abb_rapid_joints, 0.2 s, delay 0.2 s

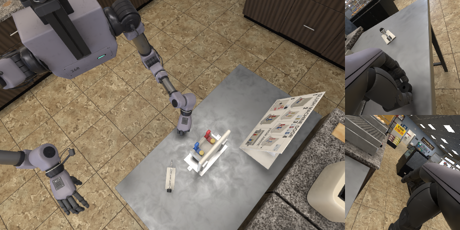R joints -56 132 125 -21 -52 148, 499 -301 1164, 34 0 -94, 94 0 34, 96, tips 15 -12 123, 26 105 124, 5 106 125, -16 106 122, -40 102 103. L joints -9 11 99 40 -64 -50, 385 251 867, -1 -2 -100, -70 71 -1, 18, tips 16 -29 124, 22 -63 125, 5 -61 126, -11 -40 63, -27 -37 57. Torso joints 640. Base. Camera 763 52 2010, -39 16 -91, 52 85 -7
T_ROB_R: MoveAbsJ [-56.0,132.0,124.5,-21.2,-52.4,147.6], vmax, fine, tool0;
T_ROB_R: g_MoveTo 96.0;
T_ROB_R: Set_thumb [15.1,-12.1,123.0];
T_ROB_R: Set_index [25.9,105.5,124.4];
T_ROB_R: Set_middle [5.0,106.4,125.3];
T_ROB_R: Set_ring [-16.1,106.2,121.7];
T_ROB_R: Set_little [-39.7,102.1,103.2];
T_ROB_L: MoveAbsJ [-9.4,11.1,99.0,39.7,-64.3,-50.2], vmax, fine, tool0;
T_ROB_L: g_MoveTo 17.8;
T_ROB_L: Set_thumb [15.7,-29.0,124.1];
T_ROB_L: Set_index [21.9,-63.1,125.2];
T_ROB_L: Set_middle [5.0,-60.5,125.6];
T_ROB_L: Set_ring [-11.4,-40.1,63.1];
T_ROB_L: Set_little [-27.0,-37.4,57.2];
Set_torso [640.0];
Set_base [0.0,0.0,0.0];

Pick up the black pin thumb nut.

T_ROB_R: MoveAbsJ [-56.0,131.9,124.5,-21.2,-52.4,147.5], vmax, fine, tool0;
T_ROB_R: Set_thumb [15.0,-12.0,123.1];
T_ROB_R: Set_index [25.9,105.4,124.4];
T_ROB_R: Set_middle [5.0,106.3,125.3];
T_ROB_R: Set_ring [-16.1,106.2,121.8];
T_ROB_R: Set_little [-39.7,102.0,103.2];
T_ROB_L: MoveAbsJ [-8.1,19.1,99.0,60.4,-65.7,-37.3], vmax, fine, tool0;
T_ROB_L: g_MoveTo 2.4;
T_ROB_L: Set_thumb [15.9,-41.6,120.8];
T_ROB_L: Set_index [21.4,-56.2,123.3];
T_ROB_L: Set_middle [5.0,-52.9,122.5];
T_ROB_L: Set_ring [-11.4,-40.1,59.1];
T_ROB_L: Set_little [-27.1,-37.4,53.6];
